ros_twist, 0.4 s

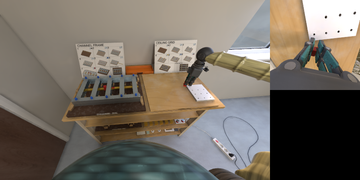R 678 -431 73, 0 1 -100, -95 31 0, 13. Base. Head 0 46. Camera 131 -2 553, 70 0 -72, 0 -100 0

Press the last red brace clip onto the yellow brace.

twist: {linear: {x: -0.014, y: 0.240, z: 0.064}, angular: {x: -0.01, y: 0.01, z: 0.18}}
gripper: {position: 0.000}
cmd_vel: {linear: {x: 0.000, y: 0.000}, angular: {z: 0.000}}
head: {pan: 0.00, tilt: 0.00}
